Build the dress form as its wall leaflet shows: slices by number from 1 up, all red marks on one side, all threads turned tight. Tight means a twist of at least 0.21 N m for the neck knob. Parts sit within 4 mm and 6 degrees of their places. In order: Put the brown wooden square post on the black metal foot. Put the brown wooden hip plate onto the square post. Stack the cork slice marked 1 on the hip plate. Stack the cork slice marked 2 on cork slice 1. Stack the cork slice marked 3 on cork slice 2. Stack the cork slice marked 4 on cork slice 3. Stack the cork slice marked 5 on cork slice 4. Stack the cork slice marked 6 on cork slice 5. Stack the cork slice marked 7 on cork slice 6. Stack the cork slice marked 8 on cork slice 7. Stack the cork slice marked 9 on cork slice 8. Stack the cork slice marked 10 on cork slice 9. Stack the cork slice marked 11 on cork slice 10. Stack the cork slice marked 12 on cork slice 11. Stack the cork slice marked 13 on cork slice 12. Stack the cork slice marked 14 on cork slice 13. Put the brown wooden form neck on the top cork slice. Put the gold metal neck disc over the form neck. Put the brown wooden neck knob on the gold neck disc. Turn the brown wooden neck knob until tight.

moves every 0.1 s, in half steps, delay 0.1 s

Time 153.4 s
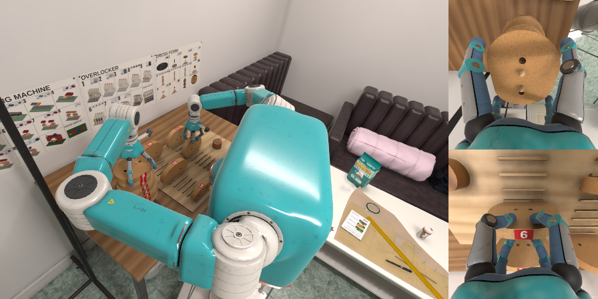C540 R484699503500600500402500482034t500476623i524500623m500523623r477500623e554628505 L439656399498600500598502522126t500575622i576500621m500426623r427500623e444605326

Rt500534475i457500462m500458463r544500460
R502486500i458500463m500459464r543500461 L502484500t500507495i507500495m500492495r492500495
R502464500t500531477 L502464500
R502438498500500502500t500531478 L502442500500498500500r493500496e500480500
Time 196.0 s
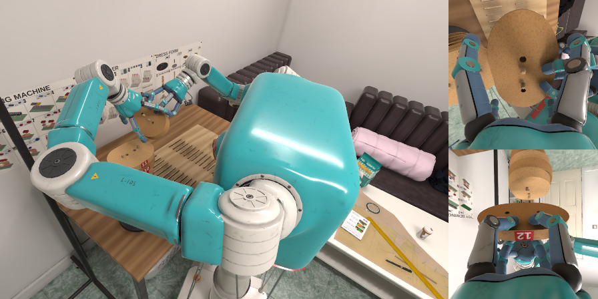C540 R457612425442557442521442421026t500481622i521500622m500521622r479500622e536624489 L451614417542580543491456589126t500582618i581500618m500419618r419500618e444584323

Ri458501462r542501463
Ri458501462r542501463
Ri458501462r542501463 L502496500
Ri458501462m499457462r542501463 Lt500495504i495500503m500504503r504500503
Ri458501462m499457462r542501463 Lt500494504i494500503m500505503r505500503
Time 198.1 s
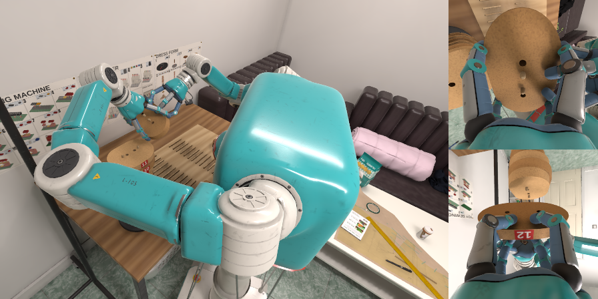C540 R458611425442557442521442421032t500478623i524500622m500523623r476500622e536623489 L453616418542580544491456589124t500569624i570500623m500432623r432500624e444585324

R533506549500512490500t500490500r490500500
R527536558503522481500t500494500i505500500r494500500e553504513 L502496500500502500500
R521556561502526477500m500502500r499500500 L497496496499508504500
R517564560502528475500 L494498491499516508500
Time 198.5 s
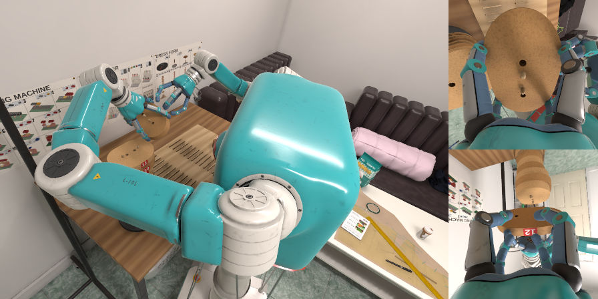C540 R464613436441562448509441420050t500468623i532500622m500532623r467500623e545622493 L453616418542580543492456590124t500569624i570500623m500432623r432500624e444585324

R518566556502528475500 L494498487498524513500
R524566553504528477500 L491498485499530514500
R535566546504530477500i500500501 L491500485499532516500
R544568539502530475500 L491500485497532519500
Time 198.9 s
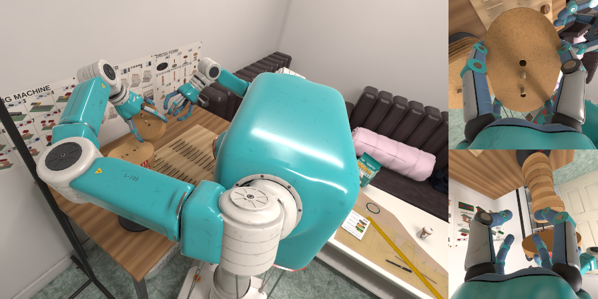C540 R468628449444573461481443420051t500468623i532500622m500532623r468500623e557623494 L451616415542584535511457590124t500569624i570500623m500432623r432500624e445583326

R554566531502528475500e555512490 L491500485497532519500
R563566523504528477500r500500501 L491500485497532517500
R566566518504528477500 L493498485499532516500
R566564518502528475500 L491498485499532516500
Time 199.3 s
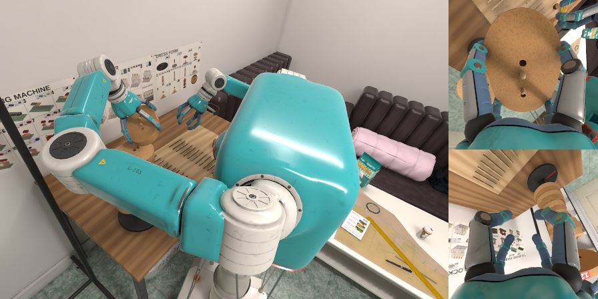C540 R480644457451583475454451426051t500468623i532500623m500532623r468500623e570625493 L448617412537590524538462584124t500569624i570500623m500432623r432500624e445579329

R566564518502530475500 L491500485497534517500
R568564518504528475500 L491500485497534517500
R568564518502528477500e550508474 L491498485499532518500
R566564518502528477500 L491498485499532518500
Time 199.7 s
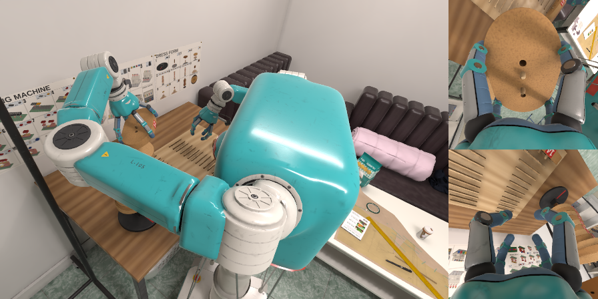C540 R493657461461591485433461437051t500468623i532500623m500532623r467500623e582625490 L446618409531594515560469574124t500569624i570500623m500432623r432500624e446577331

R566564516504528475500 L493500485497532517500
R566564518504528475500 L493500485497532517500
R566566518502530475500 L491500485499532516500
R566564518502530477500 L491500485499532516500
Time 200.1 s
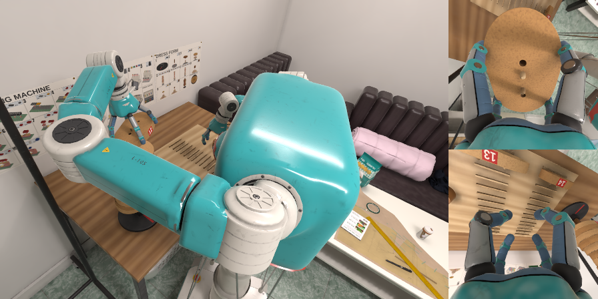C540 R509674466478597494414478455051t500468623i532500623m500532623r467500623e592627484 L443618405520598506582480554124t500569624i570500623m500432623r432500624e446574331

R562560517502526479500 L491500485499532518500
R558556516502524479500 L493504485499532516500
R551550513503520481500 L493514485497528515500
R541538511501516486500 L494524487498524513500
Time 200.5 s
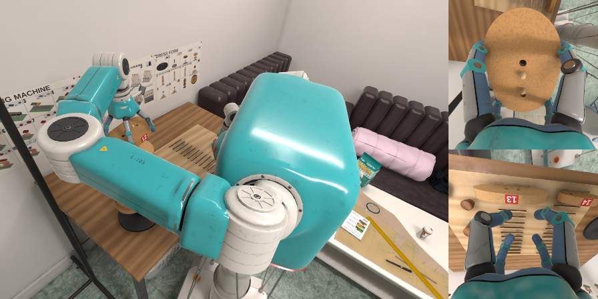C540 R524688470493600499404493475051t500468623i532500623m500532623r467500623e599627479 L441619402507600502595492532124t500569624i570500623m500432623r432500624e445572329

R524520508 L496536491499516508500
L499540494499508504500
R500498500500500500500 L500526498
hold
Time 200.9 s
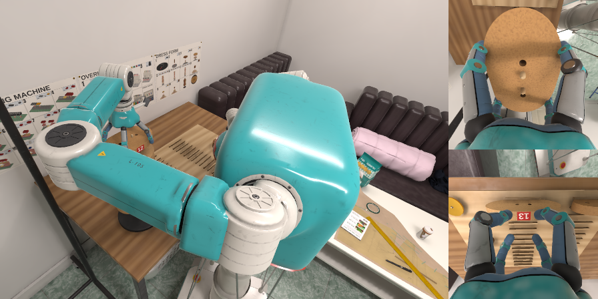C540 R529693472500600500402500482051t500468623i532500623m500532623r467500623e601628478 L439627400501600500598499519124t500569624i570500623m500432623r432500624e444575327

hold
hold
R502518498 L504502499502500500500
R501538496502500502500 L504510501
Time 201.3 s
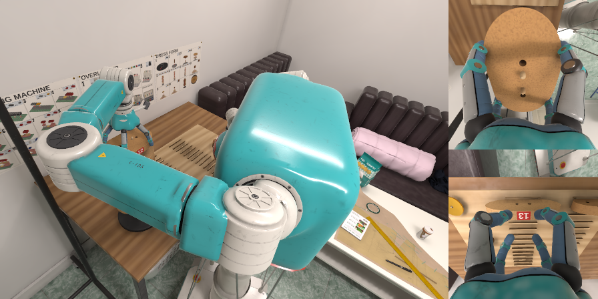C540 R529693472500600500402500482051t500468623i532500623m500532623r467500623e601628478 L439629400501600499598500519124t500569624i570500623m500432623r432500624e444576327

R500546498 L502512500
R502544498 L502508500
R502536498 L502508500500502500500
R502526500 L502508500
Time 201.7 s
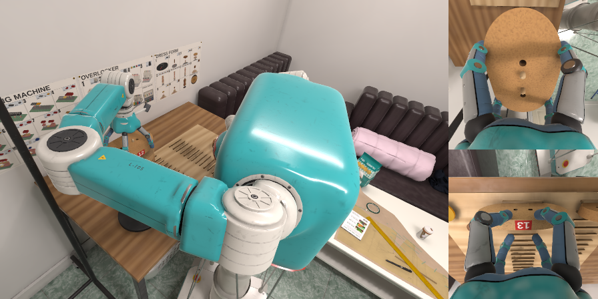C540 R529703471499600500402499482051t500468623i532500623m500532623r467500623e600631475 L440631400501600500598499519124t500569624i570500623m500432623r432500624e444578327

R500512500 L500508500
L500508502
L502508502
L502506500
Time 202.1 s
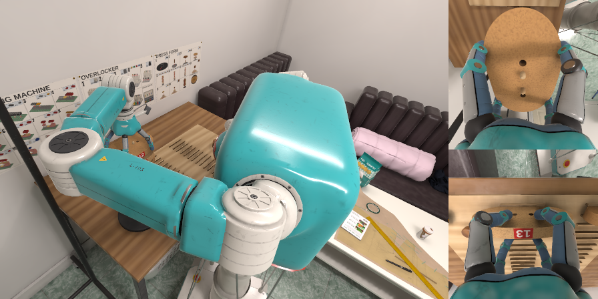C540 R529707471499600501402499482051t500468623i532500623m500532623r467500623e599632474 L440633400501600500598499518124t500569624i570500623m500432623r432500624e445579327

hold
L502500498
hold
hold
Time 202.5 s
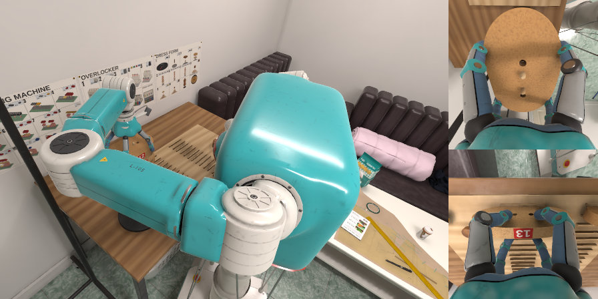C540 R529707471499600501402499482051t500468623i532500623m500532623r467500623e599632474 L440635400500600500598500518124t500569624i570500623m500432623r432500624e445579327

Rt500504500i495500500m500496500r505500500 Lt500467503i450500501m500553498r552500499
Rr506500500 L502496500t500489503i483500504m500518504r518500504
Rt500504500i494500500m500496500r506500500 L502494500t500501500i500500501m500499500r499500500
Rt500504500i494500500m500496500r506500500 L502492500t500502500i501500500m500498500r498500500
Rt500504500i494500499m500496500r506500499 Lt500502500i502500500m500498500r498500500
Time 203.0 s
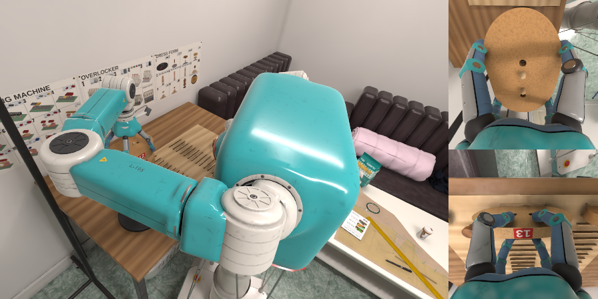C540 R529707471499600500402499482043t500472623i527500623m500528623r473500623e599632474 L440634400501600500598499518126t500572623i573500623m500429623r429500623e445579327

Rt500504500i494500499m500496500r506500499 L502492500t500503499i502500499m500497499r498500499
Rt500504500i494500500m500496500r506500500 Lt500508495i508500495m500491495r492500495
Rt500505500i501500500m500496500r501500500 Li508500495r491500496
Rt500501500i499500500m500499500r501500500 L500498498t500505497i504500497m500494497r494500497
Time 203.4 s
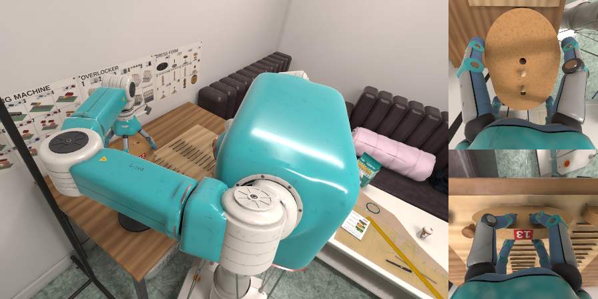C540 R529707471499600501402499482035t500476623i523500624m500524623r477500624e599632474 L440633400501600500598499518126t500578620i578500620m500423620r424500621e445579327

Rt500513494i479500489m500481491r521500489
Rt500526484i462500474m500464476r538500474
Rt500533475i456500460m500457462r544500459
Rt500532477i457500461m500458464r543500461
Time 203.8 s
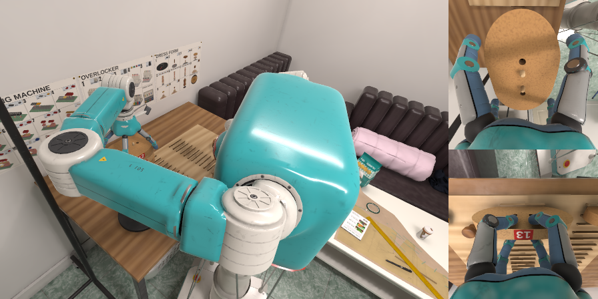C540 R529707471499600500402499482029t500479622i521500622m500521622r480500622e599632474 L440633400501600500598499518126t500581618i580500618m500419618r420500619e444579327

Rt500530478
Ri457500462
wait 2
R502476500e506498499 L502478500t500493504i497500502m500505503r505500503
R502450500 L500452500
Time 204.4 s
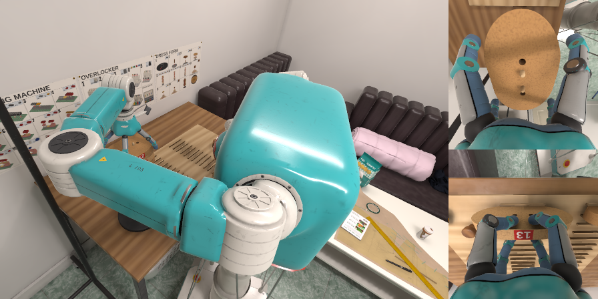C540 R529707471499600501402499482028t500480621i520500622m500521622r480500622e599632474 L440634400501600500598499518126t500581618i580500618m500419618r420500619e444579327

R500426500 L500428500500496498500i497500502m500505503r505500503
R496410501500498502500 L502416502501490496500i497500502m500504502r503500502
R482402503499492506500 L505432505501482492500i497500502
R469400506498488511500 L506454509501472486500m500504502r505500502
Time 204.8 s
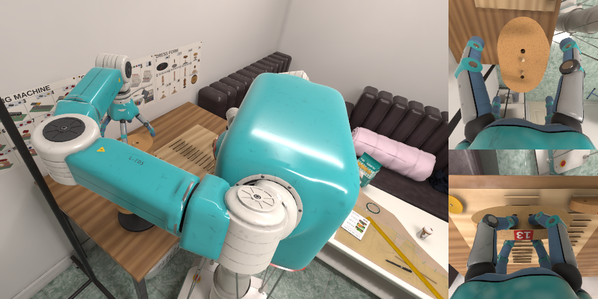C540 R529692471498600501402498481028t500480621i520500622m500521622r480500622e601628477 L440620400502600501598497522126t500574622i577500620m500425622r425500622e444572327

R456402506498484513500 L506472511501468484500t500491503i485500505m500518505r518500505
R452406507499480514500e474480533 L504482509501468484500t500498501i496500502m500504502r504500502
R450406507499480516500e471482532 L506484509501468484500t500502499i502500499m500495498r495500498
R452406507499480516500e467480532 L508484509501468484500i506500498m500491497
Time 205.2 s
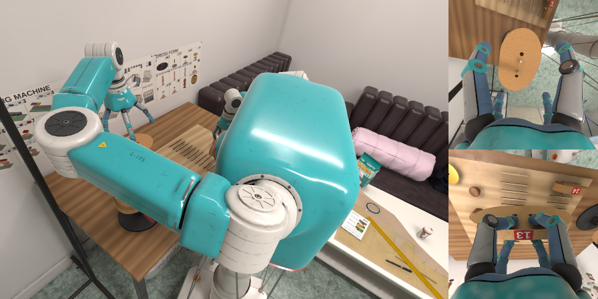C540 R518668473488599498406488468028t500480621i520500622m500521622r480500622e597622485 L441612403515599504588485546123t500570624i569500624m500434625r434500626e445569329

R452406507499480516500 L508486509501468486500
R450406507497480517500 L506486509501466486500t500501500
R450406505497480517500 L506486509501466484500
R450408507499478516500 L505486507501468484500
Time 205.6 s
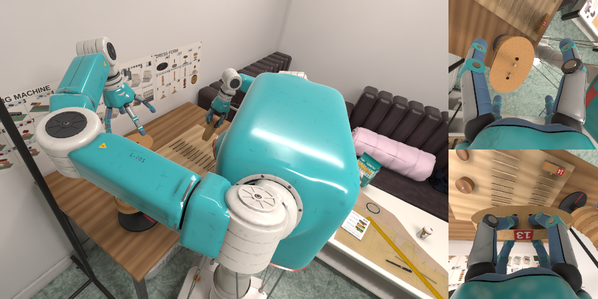C540 R507648474476597494415476454028t500480621i520500622m500521622r480500622e589617493 L443609405525596510571475566126t500574622i574500622m500427623r427500623e445570329

R450406507499478518500 L506484509501468484500
R450406507499480518500 L506484509501468486500
R450406505497480517500e446476524 L508484509501468486500
R449408499497478519500e443478521 L507484507501468484500
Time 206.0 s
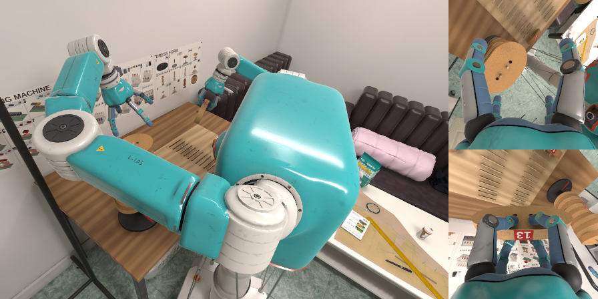C540 R495628475465593489427465441028t500480621i520500622m500521622r480500622e578611500 L444607408533593518549467581126t500574623i574500622m500427623r426500622e445571329

R447416487498476521500e442480517 L507486507501468484500
R444424474498474523500e439484511 L506486509501468486500
R448440459498472523500e440494505 L508484509501468486500
R451460446498472523500t500529480i457501461m500458463 L508484509501468484500
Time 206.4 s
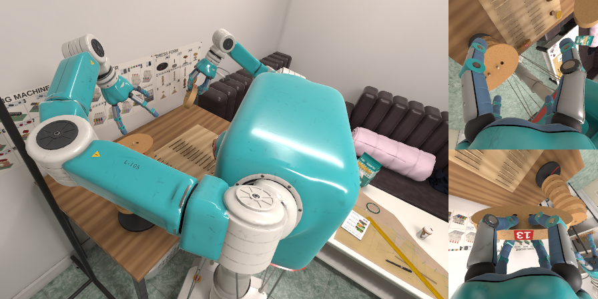C540 R483610471454586479446454429028t500480621i520500622m500521622r480500622e564606503 L445604410538588528523461589126t500574623i574500622m500427623r426500622e444572326

R453478433498472525500 L507484507501470486500
R456488425498472525500 L507486507502472487500
R459496420496472525500 L507488505502476489500
R460502418496470525500 L507490505500482490500
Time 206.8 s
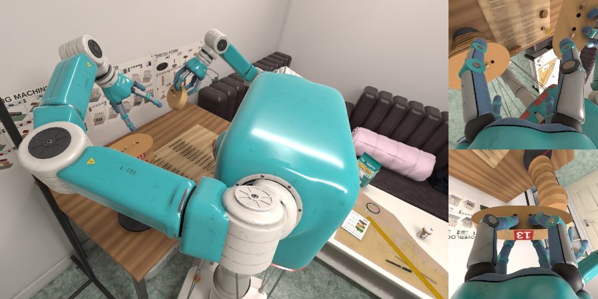C540 R472606456445577467471446421028t500480621i520500622m500521622r480500622e552609502 L447601412540583538498459591126t500574623i574500622m500427623r426500622e443573323

R462502417498470525500 L505492503501490494500
R463502419498472523500e449538467
R461502420498474523500
R462502424498474523500
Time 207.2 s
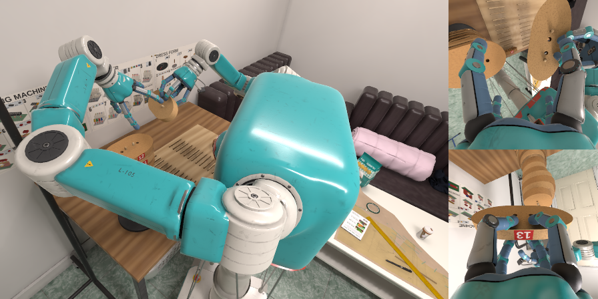C540 R463607437442566453500442419028t500480621i520500622m500521622r480500622e541616496 L447600413541582541490459591126t500574623i574500622m500427623r426500622e442574322

R467502433498476521500
R475500444497482517500
R488498468498490509500
R498496490
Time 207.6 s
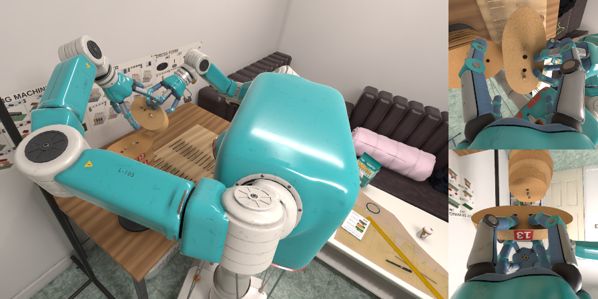C540 R456608424442558443519442421028t500480621i520500622m500521622r480500622e532622489 L447600413541582541491459591126t500574623i574500622m500427623r426500622e442574322

R502498500
R502498500
L502500500
L507514505502504498500
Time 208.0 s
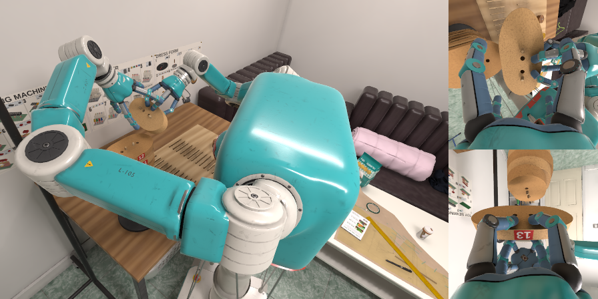C540 R455608423442557442521442421028t500480621i520500622m500521622r480500622e531622488 L447600413541582541491459591126t500574623i574500622m500427623r426500622e442574322

L512530512505506495500
L515536517505504493500
L517534517
L517526513502502498500
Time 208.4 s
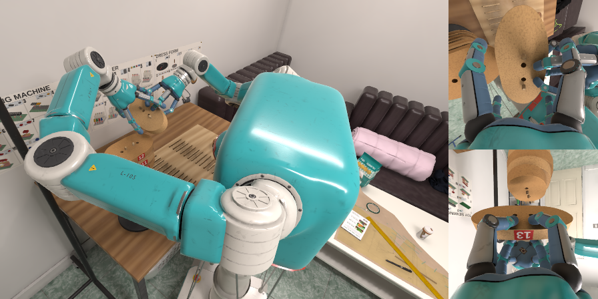C540 R455608423442557442521442421028t500480621i520500622m500521622r480500622e531622488 L449607416545579542492457590126t500574623i574500622m500427623r426500622e443578323

L514518512
L509510504
hold
hold
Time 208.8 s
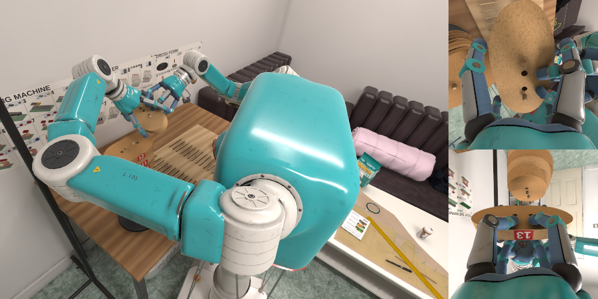C540 R455608423442557442521442421028t500480621i520500622m500521622r480500622e531622488 L452611417546578542492457590126t500574623i574500622m500427623r426500622e444581325

L502496500
Lt500494501i496500501m500503501r503500501
L504498501m500504501r504500501
Rt500529481i457501461m500458462r543501460 Lt500495500i494500500m500506500r506500500
Lt500496500i495500500m500505500r505500500
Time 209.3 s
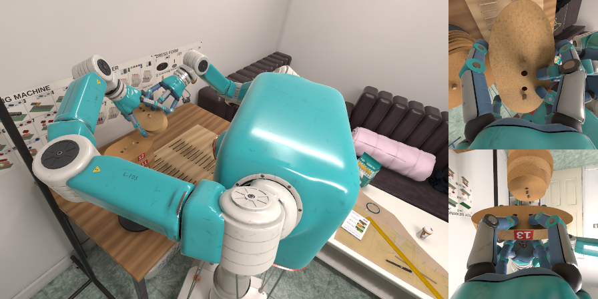C540 R455608423442557442521442421028t500480621i520500622m500521622r480500622e531622488 L452611418546578542492457590126t500569623i571500623m500429623r428500623e444581325

Li495500500m500504500r504500500
Lt500497500i495500500m500504500r505500500
Li495500500m500504500r505500500
Ri457501461r543501460 Lt500497500i501500500m500504500r505500500
Ri457501461r543501460 Lt500497500i501500500m500504500r504500500
Ri457501461r543501460 Lt500497500m500499500r499500500
Ri457501461r543501460 Lt500497500m500499500r499500500
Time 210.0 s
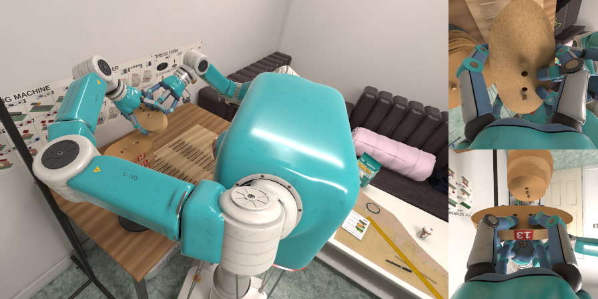C540 R455608423442557442521442421028t500480621i520500622m500521622r480500622e531622488 L452611418546578542492457590111t500562623i565500623m500438623r439500623e444581325

Rt500523487i464501473m500465474r536501473 Lt500497500
R504496501t500508497i485501494m500486494r515501494 Lt500497500
Rt500499500i501500500m500501500r499500500 Lt500486501i476500502m500523501r523500501
R505494503t500498500i502500500m500502500r498500500 Lt500470498i451500496m500547495r547500494
R507490507t500498500i503500500m500503500r497500500 Lt500457492i435500484m500562483r562500482
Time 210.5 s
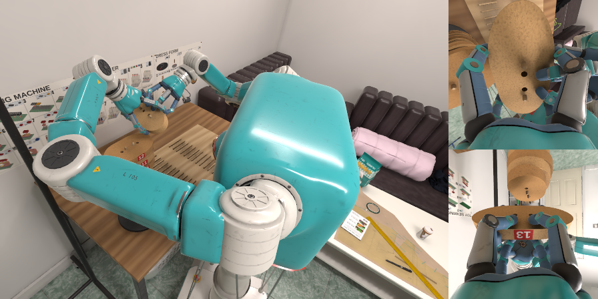C540 R456608423442557442521442421031t500478622i521500623m500522622r479500623e531622488 L452611418546578542492457590107t500559623i564500623m500439624r440500623e444581325

R520482519t500497500i503500500m500503500r497500500 Li437500484
R533482535502504498500t500492500i509500500m500508500r490500500
R535510544502514489500t500491500m500509500r489500499e544500518
R531540549501522482500t500495500i506500500m500506500r493500499e553510513 L502496500500500502500
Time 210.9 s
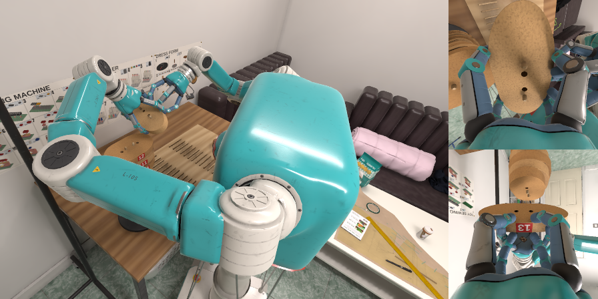C540 R458606426442558442520442421038t500475622i525500623m500526623r475500623e535620491 L452611418546578542492457590103t500557624i561500624m500441624r442500624e444581325

R527560548502526477500m500502500r498500500e556512508 L499496496499508506500
R525568546502528477500e556512504 L495498493499516508500
R524570542502528477500e551514501 L494498489498524513500
R523572536504528475500 L494498487499528516500
